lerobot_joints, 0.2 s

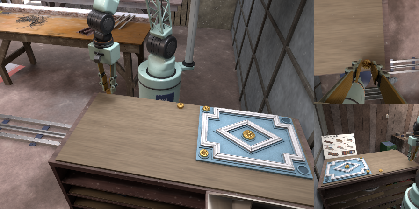R joints 54 9 140 -2 31 -13, 277 -352 93, -1 -2 -100, -63 -78 2, 32. Torso joints 24. Base. Camera 1277 -378 786, -74 21 -64, 26 96 1
{"j1.pos": 54.0, "j2.pos": 8.6, "j3.pos": 139.7, "j4.pos": -2.3, "j5.pos": 31.2, "j6.pos": -12.9, "grip.pos": 18, "t1.pos": 23.9, "forward.pos": 0.0, "left.pos": 0.0, "turn_left.pos": 0.0}

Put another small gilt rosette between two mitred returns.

{"j1.pos": 47.2, "j2.pos": 7.6, "j3.pos": 139.7, "j4.pos": -0.8, "j5.pos": 32.5, "j6.pos": -8.2, "grip.pos": 13, "t1.pos": 23.8, "forward.pos": -0.1, "left.pos": -0.1, "turn_left.pos": 0.0}
